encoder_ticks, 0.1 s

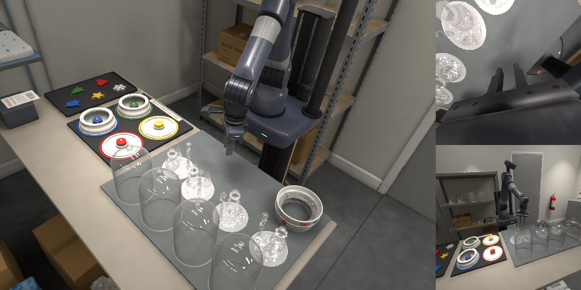R joints -19 29 97 -4 57 57, 436 114 112, -4 -7 -100, -59 -80 8, 25. Torso joints 518. Base. Camera 1031 569 763, -58 -49 -65, -69 72 8
1836,2378,3151,2006,2699,2699,25,518,0,0,2048

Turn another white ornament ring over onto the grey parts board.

1742,2408,3099,2009,2729,2722,25,518,0,0,2048
